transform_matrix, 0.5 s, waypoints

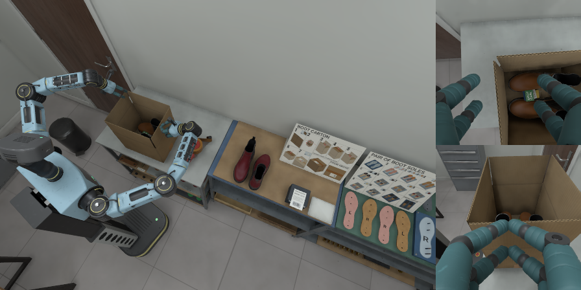R 555 -112 391, -21 84 -50, 97 25 0, 0, tips 18 -6 130, 19 7 130, -19 7 130, -19 -7 130. L 566 255 427, 41 7 -91, 17 -99 0, 66, tips 19 41 131, 19 -41 131, -19 -41 131, -19 41 131. Base. Camera 216 -748 1482, 36 27 -89, 60 -80 0
right matrix: -0.119 0.969 -0.215 0.555 0.485 0.245 0.839 -0.112 0.866 -0.004 -0.500 0.391; gripper: 0.000; thumb: 0.018 -0.006 0.130; index: 0.019 0.007 0.130; middle: -0.019 0.007 0.130; ring: -0.019 -0.007 0.130
left matrix: 0.895 0.167 0.414 0.566 0.150 -0.986 0.074 0.255 0.420 -0.004 -0.907 0.427; gripper: 0.066; thumb: 0.019 0.041 0.131; index: 0.019 -0.041 0.131; middle: -0.019 -0.041 0.131; ring: -0.019 0.041 0.131
base: 0.000 0.000 0.000

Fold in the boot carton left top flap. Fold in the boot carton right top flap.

right matrix: -0.119 0.969 -0.214 0.555 0.486 0.245 0.839 -0.113 0.866 -0.004 -0.500 0.351; thumb: 0.018 -0.004 0.130; index: 0.019 0.004 0.129; middle: -0.019 0.004 0.129; ring: -0.019 -0.004 0.129
left matrix: 0.897 0.167 0.410 0.566 0.150 -0.986 0.074 0.255 0.417 -0.004 -0.909 0.387
